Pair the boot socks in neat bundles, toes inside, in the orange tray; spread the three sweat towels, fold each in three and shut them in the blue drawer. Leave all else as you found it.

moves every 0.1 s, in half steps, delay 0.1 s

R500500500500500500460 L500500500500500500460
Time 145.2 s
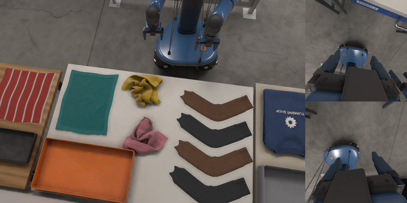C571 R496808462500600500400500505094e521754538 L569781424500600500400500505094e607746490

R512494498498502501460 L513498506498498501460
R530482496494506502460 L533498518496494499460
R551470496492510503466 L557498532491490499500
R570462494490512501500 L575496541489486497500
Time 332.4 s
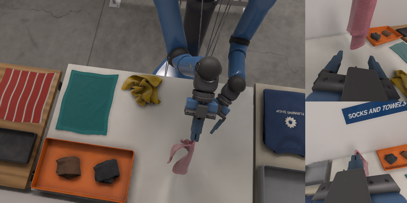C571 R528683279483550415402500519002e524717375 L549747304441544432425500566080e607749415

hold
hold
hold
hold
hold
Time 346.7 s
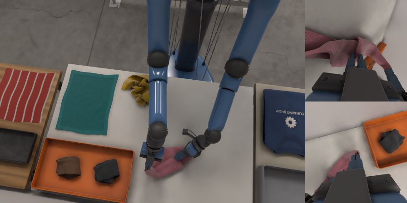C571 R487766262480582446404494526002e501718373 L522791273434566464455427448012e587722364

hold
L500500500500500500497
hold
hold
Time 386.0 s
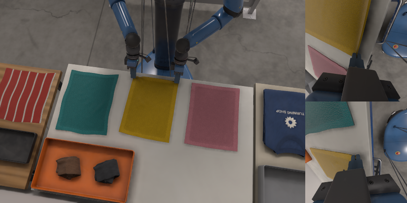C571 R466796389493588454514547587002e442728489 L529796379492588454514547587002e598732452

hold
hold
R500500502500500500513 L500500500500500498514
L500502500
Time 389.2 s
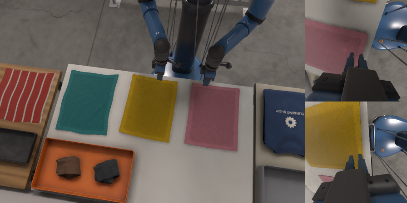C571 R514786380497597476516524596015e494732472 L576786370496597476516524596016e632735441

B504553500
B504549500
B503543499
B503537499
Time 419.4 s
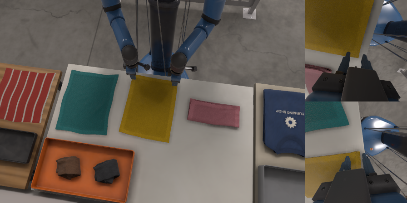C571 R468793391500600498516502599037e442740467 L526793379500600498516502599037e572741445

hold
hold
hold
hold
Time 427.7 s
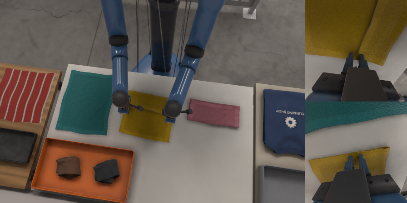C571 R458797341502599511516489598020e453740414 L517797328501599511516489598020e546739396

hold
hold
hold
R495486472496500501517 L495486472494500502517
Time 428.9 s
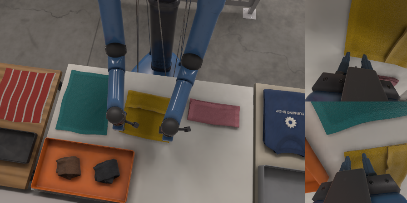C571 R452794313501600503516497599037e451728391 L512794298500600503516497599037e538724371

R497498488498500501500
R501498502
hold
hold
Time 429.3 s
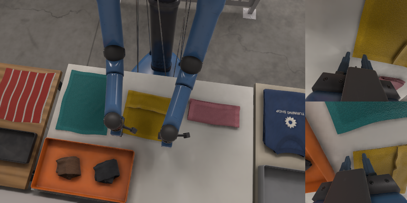C571 R451794311500600502516498599037e451728390 L511793297500600503516497599037e538723370

hold
R498516501 L498516501
R497530503 L499530502
R499524502 L499524502
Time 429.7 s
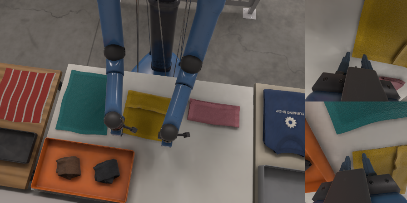C571 R451797312500600503516497599037e451728390 L511797297500600503516497599037e538723370

R501512502 L501512502
R501508502 L501508502
R501506502 L501508502
R501506502
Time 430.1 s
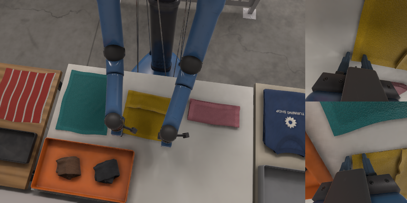C571 R451799312500600502516498599036e451727389 L511799297500600503516497599037e537722369

R500506500
hold
hold
R501506504500500500494 L501504502500500500494
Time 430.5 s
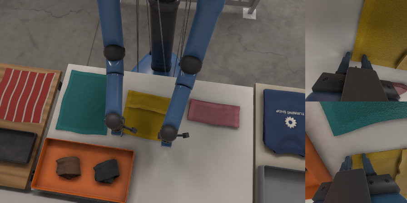C571 R451799312500600502516497599037e451727389 L511799297500600503516497599037e537722369

R502506506 L502504506
R503506510 L503504510
R501504510500500500494 L501504512
R501506512 L501504512500500500494
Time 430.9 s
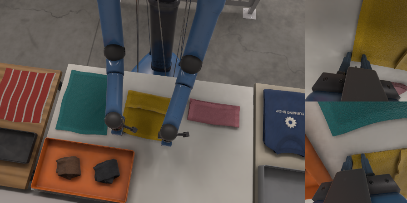C571 R451799313501600503515497599025e451728391 L511799299500600503516497599031e538724371

R501506512500500500494 L503504510
R501506512 L503504512500500500494
R501506512500500500494 L503504512
L502504508500500500494
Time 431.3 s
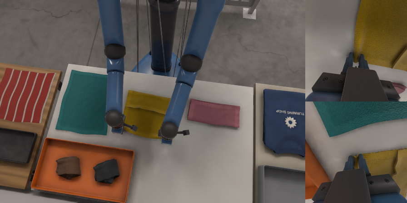C571 R451799315501600502515498599013e451730393 L512799301500600502516498599021e539726373

R502506506500500500496 L502504506
L501504502500500500495
R501506502500500500497
L500504500500500500497
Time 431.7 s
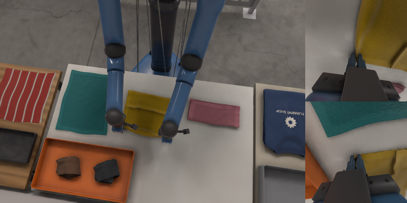C571 R452799316501600502515498599005e451730394 L512799302500600502516498599010e539727374

hold
L500504500500500500497
R501506502500500500497
hold
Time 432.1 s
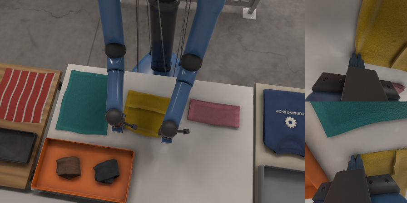C571 R452799316501600502515498599004e451731394 L512799302500600502516498599004e539727374

R500506500
R501504502 L500502500
R502494506 L501492504
R504480514 L503478512
R506464521 L504464522
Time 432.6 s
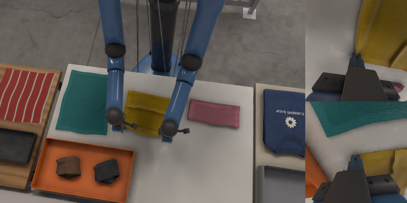C571 R452796318501600502515498599004e451732396 L512796303500600502516498599004e540728376

R508456531 L504456532498500501500
R510454537498500501500 L508454537
R510458539 L508458539498500499500
R509464541498500501500 L509464541498500499500
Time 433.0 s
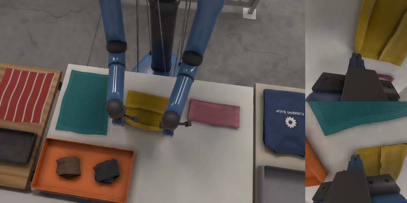C571 R454786326500600500515500599004e452736404 L513786312500600500516500599004e542734385

R509468543494500502500 L509468543496500501500
R510474545488500503500 L509472543490500503500
R510478547484500502500 L510478547484500502500
R511482549482500503500 L511484549480500503500
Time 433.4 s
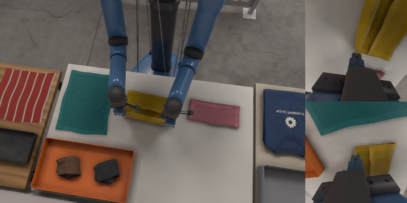C571 R456781334499600492515508599004e452741417 L515781320499600492516508598004e546739397

R511490551480502503500 L511490549480500503500
R511502549482502503500 L511502549482500503500
R510512547484500502500 L511512549484500502500
R512520545483500505500 L510520547484500502500
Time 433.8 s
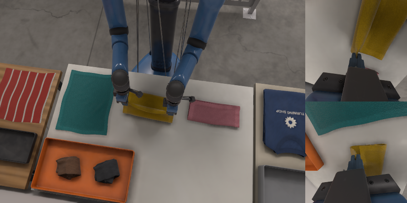C571 R459781347496597477516523596004e452744435 L518781333496597477515523596004e553743414

R510526545485500504500 L509526543484500502500
R509532543488500501500 L511532541486500504500
R508536539492500500500 L508536539490500503500
R508540537492500500500 L508540537494500502500
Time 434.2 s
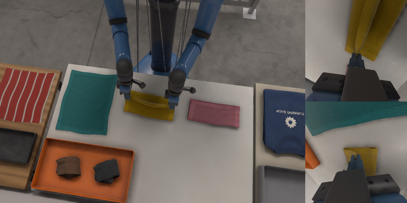C571 R461789356495595469515531594004e450744451 L520788342495595469515532594004e560744428

R507542533494500502500 L509542533494500502500
R505534526496500501500 L508534525
R503522518 L506522517496500501500
R501510510498500501500 L503510510
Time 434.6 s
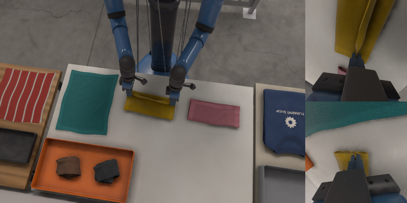C571 R461795361495594467515534593004e448743459 L521795347494594466515534593004e564743436

hold
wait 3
R500500500500500500516 L500500500500500500516
hold
R500498500
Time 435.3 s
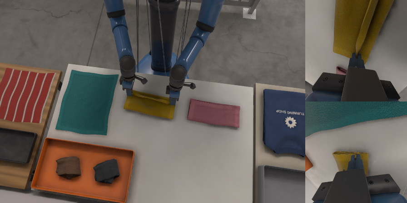C571 R461795362495594467515534593004e447743459 L521795347494594466515534593004e564743436

hold
hold
hold
L501498502502500499500
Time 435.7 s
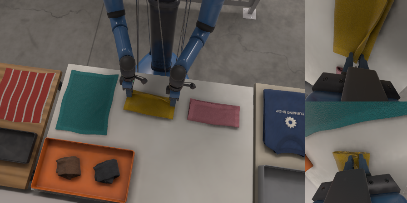C571 R461795361494594467515534593020e447743459 L521795347494594466515534593020e564743436

R502498506508500498500 L502498506510500497500
R504498514518500497500 L501498512518500497500
R503498520520500497500 L503498520520500497500
R505498528522500496500 L505498528520500497500
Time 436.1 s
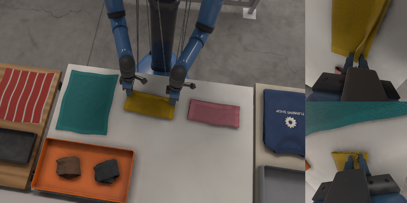C571 R462795364496597476515524596020e448743456 L522795350496597476515524596020e562744433

R505496534522500496500 L505496534522500496500
R505496536520500497500 L505496536520500497500
R504498524 L504498524512500497500
R502500508504500499500
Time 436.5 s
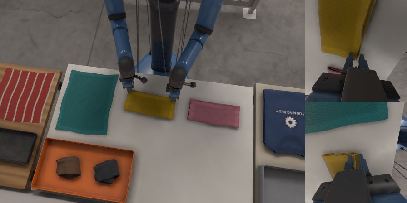C571 R463794371498599489516511598020e449743455 L523794356498599489515511598020e562744432

hold
hold
hold
R502486524504500499517 L505486526504500501517
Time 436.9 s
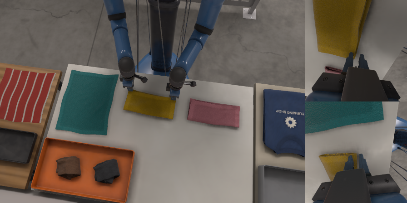C571 R463794371499599490516510598020e449743455 L523794356499599490516510598020e562744432

R507476550510500499500 L507474552510500499500
R506482556508500500500 L510482563508500498500
R501496551506500498500 L511498567506502498500
R494508547506500498500 L510510570506502498500
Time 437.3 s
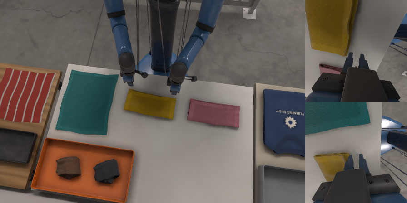C571 R464791382499600496516504599037e447742462 L525791369499600495516505599037e567743440

R492514539 L508514562506500498500
R495510520502500499500 L505508536
R497502505 L503502512
hold
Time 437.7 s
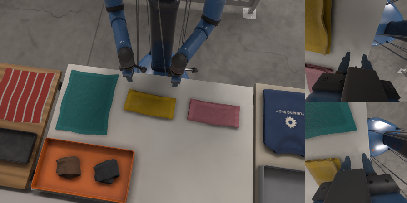C571 R463793387500600497516503599037e446741467 L526793378500600497516503599037e572741445

R500500500
B500499500
L500500500 B500494500
B500485500
